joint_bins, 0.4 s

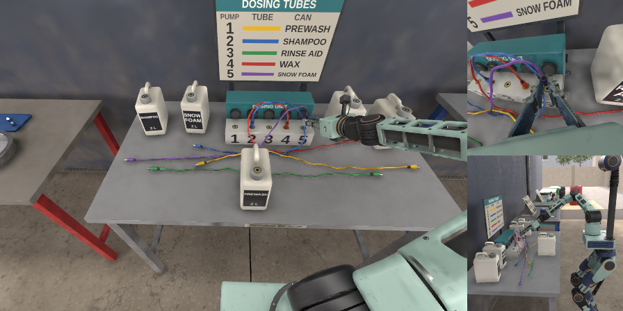R joints 72 63 61 108 10 -1 -79, 665 -137 900, 78 30 -55, 37 -93 1, 14. Torso joints 316. Base. Camera -2 137 1450, 66 2 -75, 3 -100 0

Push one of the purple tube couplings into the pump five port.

139 154 139 130 115 119 117 0 128 128 128 128
